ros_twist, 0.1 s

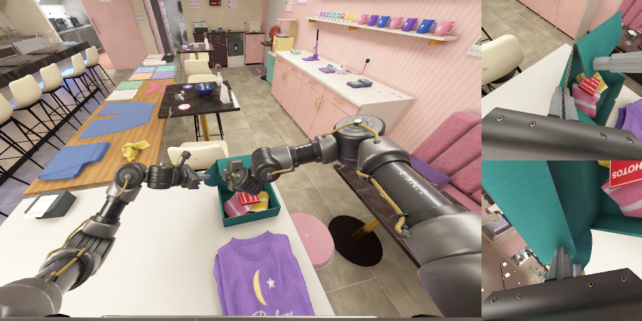R 583 61 240, 70 41 -58, -63 -2 -78, 0. L 579 151 213, 54 -54 -64, -71 -70 -1, 2. Base. Head 0 45. Camera 131 1 757, 71 0 -71, 0 -100 0

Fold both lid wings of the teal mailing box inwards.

right_twist: {linear: {x: 0.008, y: -0.003, z: -0.006}, angular: {x: 0.03, y: -0.07, z: 0.06}}
right_gripper: {position: 0.000}
left_twist: {linear: {x: 0.000, y: 0.000, z: 0.000}, angular: {x: 0.00, y: 0.00, z: 0.00}}
left_gripper: {position: 0.000}
cmd_vel: {linear: {x: 0.000, y: 0.000}, angular: {z: 0.00}}
head: {pan: 0.00, tilt: 0.00}
